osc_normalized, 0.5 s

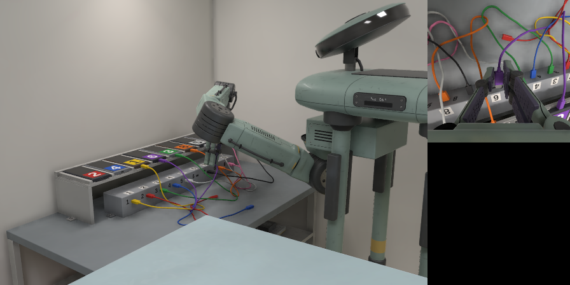R 654 22 117, 2 24 -97, 3 97 24, 16. Base. Camera -457 1178 570, 67 -70 -23, -73 -69 -2

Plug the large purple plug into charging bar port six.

[0.200, -0.047, -0.347, 0.026, -0.001, 0.187, 0.85, 0.000, 0.000, 0.000]
